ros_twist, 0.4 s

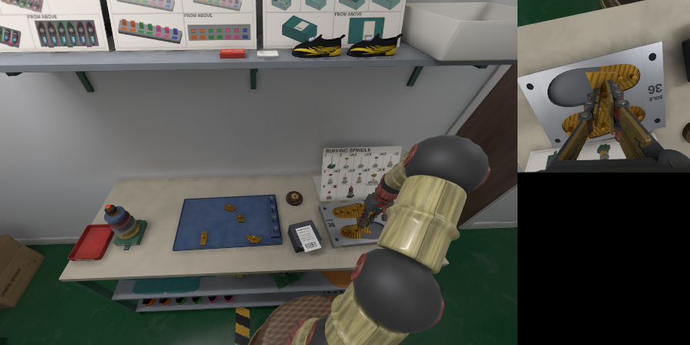R 382 -448 115, 0 2 -100, 39 92 2, 10. Base. Camera 53 161 950, 67 -21 -71, -30 -95 0

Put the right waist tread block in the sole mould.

twist: {linear: {x: -0.021, y: -0.057, z: -0.035}, angular: {x: 0.01, y: 0.00, z: 0.11}}
gripper: {position: 0.007}
cmd_vel: {linear: {x: 0.000, y: 0.000}, angular: {z: 0.000}}
